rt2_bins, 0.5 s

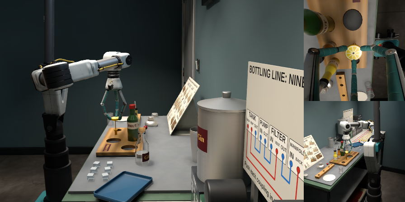R 402 -224 125, 0 0 -100, -84 54 0, 41, tips 0 -28 198, 22 13 198, -23 12 199. Base. Camera 616 -1605 481, -2 98 -19, 100 2 -2

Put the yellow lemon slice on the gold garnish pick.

0 128 128 127 128 128 128 218 128 128 128 129 128 128 129 128 127 128 128 128
